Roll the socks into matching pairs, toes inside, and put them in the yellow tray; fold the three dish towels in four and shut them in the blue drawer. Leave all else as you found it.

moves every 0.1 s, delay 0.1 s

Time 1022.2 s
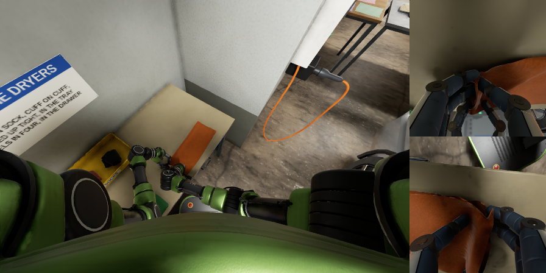C563 R462736298499600503460502408022t500480645i512520646m488516647e532651252 L440732315533592479564494576000t500505645i512494647m488494645e446654239 E500563

R502501501501500500500t500504500i500496500m500495500
R503501502t500504500m500495500
R503501501501500499500t500504500i500496501m500495500
R503501501t500505500i500496501m500495500
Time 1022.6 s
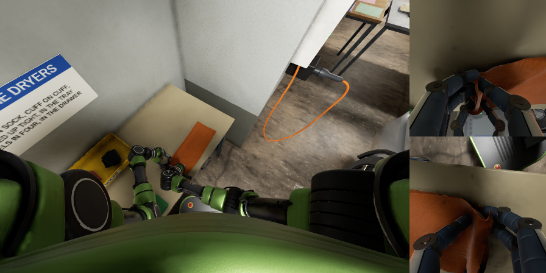C563 R462736299499600504460503408013t500483645i512516646m488511647e532651252 L440732315533592479564494576000t500505645i512494647m488494645e446654239 E500563

R502501501501500499500i500496500m500495500
R502502501t500505500i500495500m500495500
R502502501501500500500t500505500i500495500m500494500
Rt500505500m500494500
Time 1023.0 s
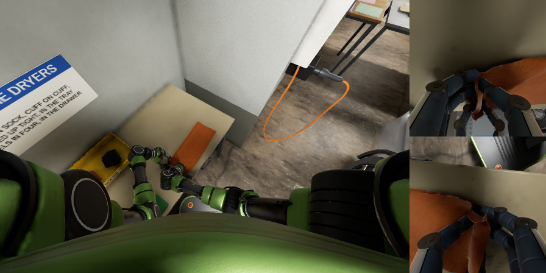C563 R463736299500600505460504408004t500488646i512512646m488506647e531651252 L440732315533592479564494576000t500505645i512494647m488494645e446654239 E500563

Rt500503500i500495500
Rt500500499i500495500
Ri500495500
Ri500494500
